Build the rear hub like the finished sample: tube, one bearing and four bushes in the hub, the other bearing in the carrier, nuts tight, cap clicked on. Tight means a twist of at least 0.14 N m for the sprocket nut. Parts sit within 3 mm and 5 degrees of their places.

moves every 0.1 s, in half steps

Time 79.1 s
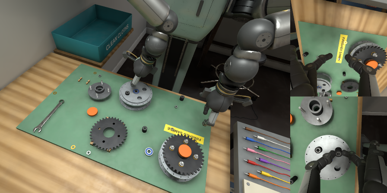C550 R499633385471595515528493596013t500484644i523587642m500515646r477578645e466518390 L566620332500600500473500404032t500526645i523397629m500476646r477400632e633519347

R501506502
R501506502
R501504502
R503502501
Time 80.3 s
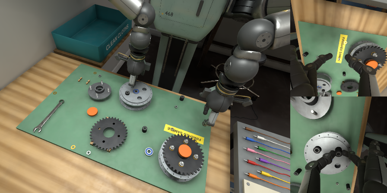C550 R498636386498600503526498596013t500484644i523587641m500515646r477578645e443522402 L566620332500600500473500404032t500526645i523397629m500476646r477400632e633519347

R495500504492500484500
R499500503497500495500e488500512
R501502502503500505500
R502500499504500509500
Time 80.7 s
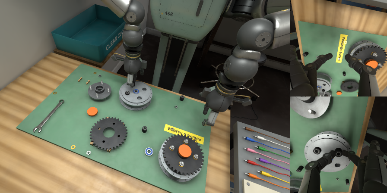C550 R498636386503600500526499596013t500484644i523587641m500515646r477578645e438523406 L566620332500600500473500404032t500526645i523397629m500476646r477400632e633519347

R503500501504500509500
hold
R499498503501500502500
hold
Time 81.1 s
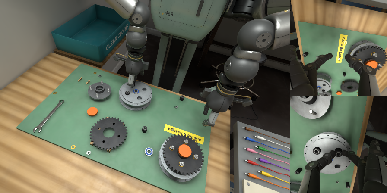C550 R498636386499600502526498596013t500484644i523587641m500515646r477578645e442522403 L566620332500600500473500404032t500526645i523397629m500476646r477400632e633519347

hold
hold
Rt500513495i500501499m500479491
R501498502t500505499i500501500m500493498
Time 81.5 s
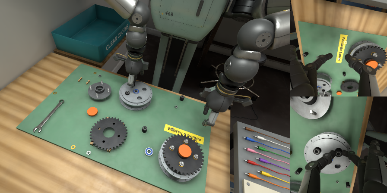C550 R498636386499600502526498596013t500484644i523586642m500515646r477578645e442522403 L566620332500600500473500404032t500526645i523397629m500476646r477400632e633519347

Rt500499500m500501500
Ri500501499
R499498503t500499499
Rm500500499
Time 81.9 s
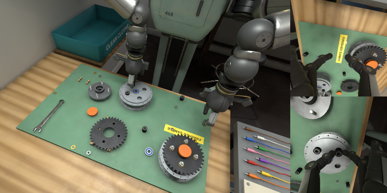C550 R498636386499600502526498596018t500482645i523586641m500517647r477578645e442522403 L566620332500600500473500404032t500526645i523397629m500476646r477400632e633519347

Rt500497500m500502500
Rt500494500i500506497m500505500r500508496
Ri500511493m500505500r500514492
Ri500512491r500515491
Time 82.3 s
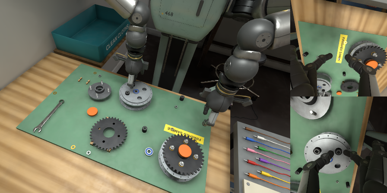C550 R498636386499600502526498596026t500477644i523591638m500521646r477585642e442522403 L566620332500600500473500404032t500526645i523397629m500476646r477400632e633519347

Ri500510492r500513491
Ri500507495r500511491
R501496502t500499500m500502500r500508493
R501484497i500502498r500506496
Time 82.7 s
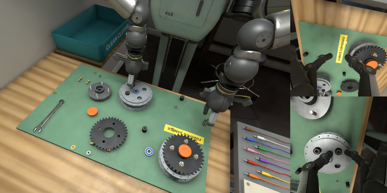C550 R498636386499600502526498596030t500476644i523602630m500523646r477599631e442522404 L566620332500600500473500404032t500526645i523397629m500476646r477400632e633519347

R505472487500502500500
R515480453500506500500i500502498
R526494416498510501500i500504497
R531502398498512501500
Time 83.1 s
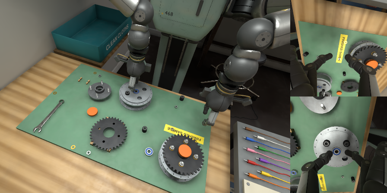C550 R501632376499600502530499595031t500475644i523601631m500524646r477602629e446520401 L566620333500600500473500404032t500526645i523397629m500476646r477400632e633519347

R533502395497512499500i500502498e554510456
R533502395497512499500
R532502398497512499500
R532502396497512499500
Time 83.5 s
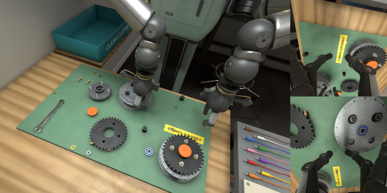C550 R508633352499600501539499592031t500475644i523603629m500524646r477602629e458523391 L566620332500600500473500404032t500526645i523397629m500476646r477400632e633519347

R529502399497512499500
R522512422497510499500
R514524451497506499500
R506530475
